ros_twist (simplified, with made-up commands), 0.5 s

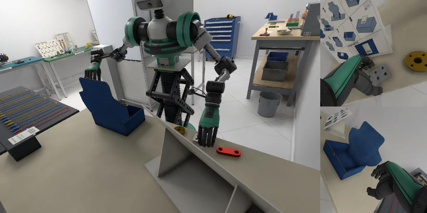R 456 -231 974, 28 17 -94, 82 47 33, 36, tips 15 21 124, 21 72 125, 4 73 125, -13 73 121, -28 75 109. L 479 469 827, -2 0 -100, -99 -11 2, 72, tips 15 -3 125, 21 -90 125, 4 -90 125, -13 -91 121, -28 -92 108. Base. Camera 1019 653 1333, -69 -52 -51, -54 83 -11

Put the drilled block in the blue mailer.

right_twist: {linear: {x: 0.000, y: 0.000, z: 0.000}, angular: {x: 0.00, y: 0.00, z: 0.00}}
right_gripper: {position: 0.037}
right_thumb: {thumb_x: 0.000, thumb_y: 0.000, thumb_z: 0.000}
right_index: {index_x: 0.000, index_y: 0.000, index_z: 0.000}
right_middle: {middle_x: 0.000, middle_y: 0.000, middle_z: 0.000}
right_ring: {ring_x: 0.000, ring_y: 0.000, ring_z: 0.000}
right_little: {little_x: 0.000, little_y: 0.000, little_z: 0.000}
left_twist: {linear: {x: 0.000, y: 0.000, z: -0.015}, angular: {x: 0.00, y: 0.00, z: 0.00}}
left_gripper: {position: 0.059}
left_thumb: {thumb_x: 0.000, thumb_y: -0.016, thumb_z: 0.000}
left_index: {index_x: 0.000, index_y: 0.019, index_z: 0.000}
left_middle: {middle_x: 0.000, middle_y: 0.017, middle_z: 0.000}
left_ring: {ring_x: 0.000, ring_y: 0.018, ring_z: 0.000}
left_little: {little_x: 0.000, little_y: 0.016, little_z: 0.002}
cmd_vel: {linear: {x: 0.000, y: 0.000}, angular: {z: 0.000}}
